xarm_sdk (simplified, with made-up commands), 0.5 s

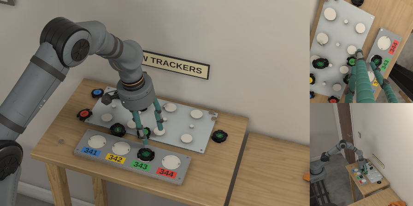R 626 -137 51, 9 -18 -98, -41 -90 13, 62. Base. Camera -305 -474 1104, 69 23 -69, 33 -94 1
arm.set_servo_cartesian([626.3, -136.7, 51.2, 172.5, -8.7, -23.5])
arm.set_gripper_position(409)
base.move(0.0, 0.0, 0.0)

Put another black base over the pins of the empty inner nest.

arm.set_servo_cartesian([728.3, -84.0, 50.6, 172.2, -11.7, 10.0])
